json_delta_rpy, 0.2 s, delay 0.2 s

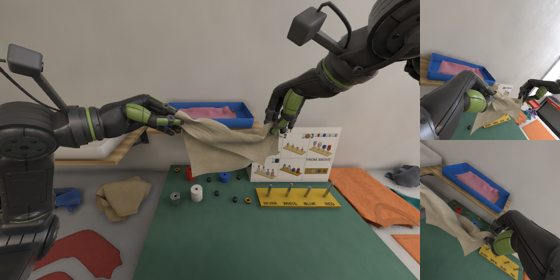R 410 -145 458, 3 17 -99, 99 13 5, 0, tips 17 44 122, 21 59 126, 4 53 125, -13 49 122, -27 51 109. L 396 68 484, 1 -94 -33, -98 6 -20, 0, tips 14 -49 122, 23 -53 126, 3 -47 125, -13 -47 122, -27 -49 109. Base. Head 0 32. Camera 111 0 612, 85 0 -52, 0 -100 0

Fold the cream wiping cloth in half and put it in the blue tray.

{"right": {"position": {"x": -0.6, "y": 4.5, "z": -11.7}, "rotation": {"roll": 2.4, "pitch": 0.0, "yaw": 0.0}}, "left": {"position": {"x": 1.2, "y": -3.1, "z": 1.5}, "rotation": {"roll": 4.8, "pitch": 0.1, "yaw": 0.3}}}
